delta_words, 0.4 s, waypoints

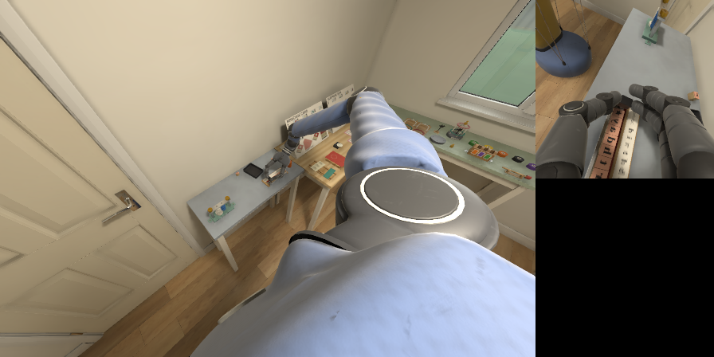R 16 865 761, -53 68 -50, -81 -24 54, 13, tips 0 -17 177, 15 16 178, -15 21 179. Base. Head -43 49. Camera 935, 0 76 65, 100 0 0

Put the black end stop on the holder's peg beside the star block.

R right 4 down 10 near 1 tipaway 1 ccw 1 tipleft 1 close 13t500503499i500500500m500495499 B500500500 E500500
